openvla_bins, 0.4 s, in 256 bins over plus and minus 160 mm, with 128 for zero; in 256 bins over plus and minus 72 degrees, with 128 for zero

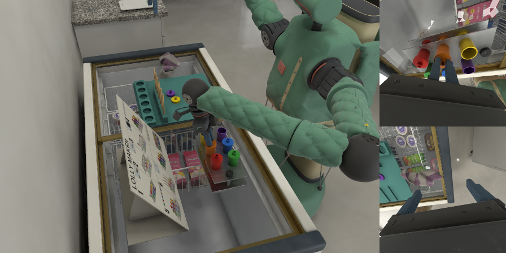R -189 -607 1615, 0 74 67, -32 -63 70, 110. L 71 49 1128, 25 76 60, 24 -65 72, 13. Base. Camera 906, 0 -74 -67

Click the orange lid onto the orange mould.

128 128 128 128 128 128 255 132 131 129 130 121 136 1 128 128 128
